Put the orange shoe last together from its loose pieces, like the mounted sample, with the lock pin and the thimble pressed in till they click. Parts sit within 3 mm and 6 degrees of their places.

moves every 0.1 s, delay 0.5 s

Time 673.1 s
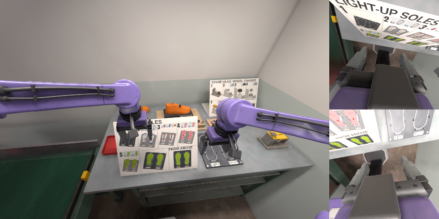C540 R551609311500600501599500511094e624550268 L473598318500600500599500511094e415519263 E494540

hold
L499496502
L498489505
L495478511
L493468518
L488460529
L484457540e507504511
L479460551e511509520
L477467558e515513528
L476476560e519517531
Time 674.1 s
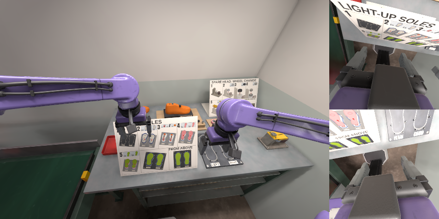C540 R551609311500600501599500511094e624550268 L471592322500600500599500511094e415518262 E494540

L477483558e521521534
L479490551
L482494544
L486498535
L489499527
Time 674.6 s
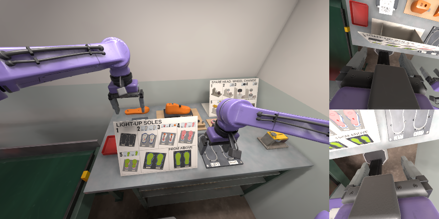C540 R551609311500600501599499511094e624550268 L463575343500600499599500511094e420522271 E494540

L493500519
L495500512
L497500507
L498500504
hold
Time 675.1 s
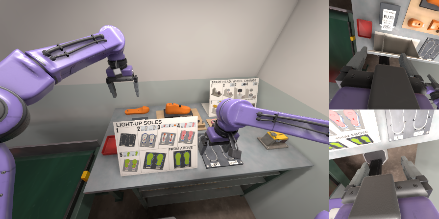C540 R551609311500600501599499511094e624550268 L454572363500600499599500511094e430532283 E494540

hold
hold
hold
B502500500
B510500500
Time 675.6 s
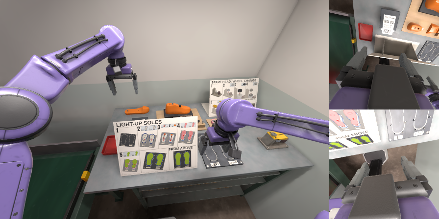C540 R551609311500600501599500511094e624550268 L453572365500600500599500511094e432535286 E494540

B523500500
B531500500
B528500500
B515500499
B504500494
B499500484
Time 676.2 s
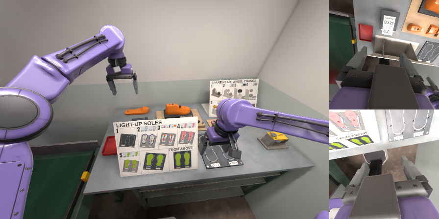C540 R551608311500600501599500511094e624551268 L453571366500600501599500511094e432535286 E494540

B499500472
L503498498 B499500460
R501502505 B500500451
R501502505 B500500442
L501500501 B501500434
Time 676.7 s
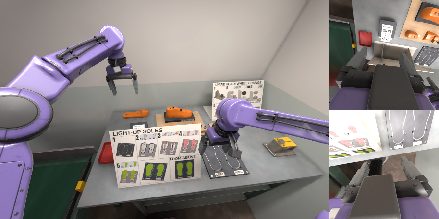C540 R552608311501600501599499511094e624550270 L453572366500600500599500511094e432535286 E494540

L502497496 B500500426
B500500421
R501500499 B499500417
B500500415
L500501501 B500500413
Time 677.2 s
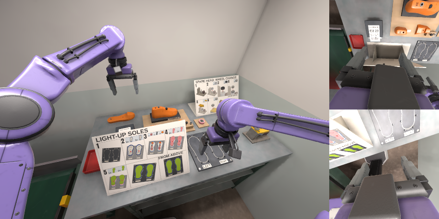C540 R552609310500600501599499511094e623550270 L454572365500600500599500511094e431536284 E494540

B500500414
B500500417
B500500421
B500500426
L498500500 B500500433
